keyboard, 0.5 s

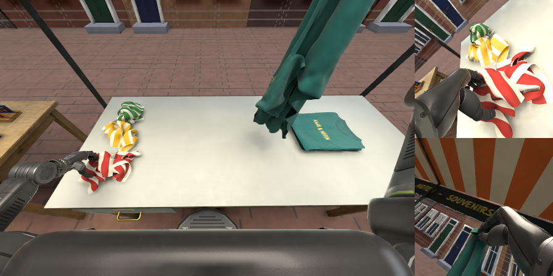R 282 -217 398, -55 26 79, -15 -96 22, 0, tips 14 40 125, 21 52 126, 4 54 127, -13 47 122, -27 49 109. L -530 601 268, 0 100 0, 14 0 -99, 70, tips 15 -4 124, 21 -89 125, 4 -89 125, -12 -90 121, -27 -91 109. Base. Head 0 54. Camera 1464, 0 81 59, 100 0 0

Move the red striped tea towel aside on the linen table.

L> d8 r81 w4 i6 e5 x1
